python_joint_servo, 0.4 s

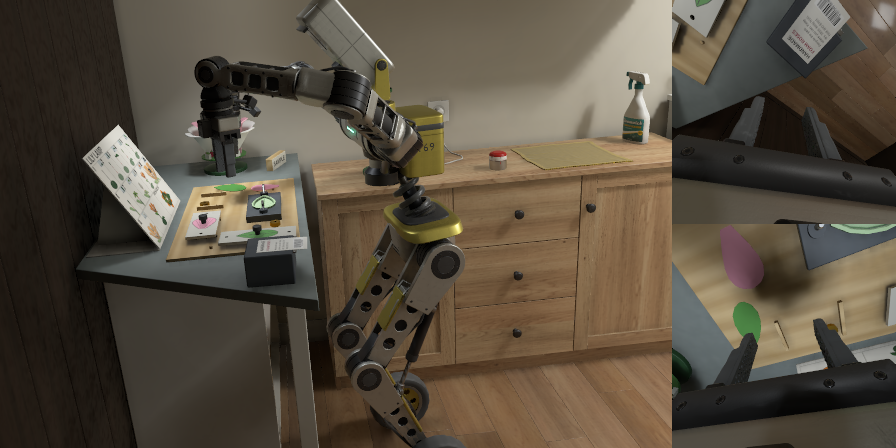R joints 135 67 -125 106 -75 91 -131, 408 -348 151, 4 -3 -100, 25 97 -1, 67. L joints 137 43 -121 81 -58 99 -132, 466 281 267, 0 0 -100, -29 96 0, 46. Torso joints 354. Base. Camera 534 1754 645, -19 -92 -34, -97 23 -7
right.servo_j([2.352, 1.170, -2.182, 1.857, -1.314, 1.590, -2.289])
right.gripper.move(0.067)
left.servo_j([2.392, 0.748, -2.115, 1.405, -1.017, 1.729, -2.305])
left.gripper.move(0.046)
torso.move(0.354)
base.move(0.000, 0.000, 0.000)

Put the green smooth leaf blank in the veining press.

right.servo_j([2.167, 1.344, -2.140, 1.769, -1.505, 1.523, -2.431])
left.servo_j([2.392, 0.747, -2.115, 1.404, -1.017, 1.730, -2.306])
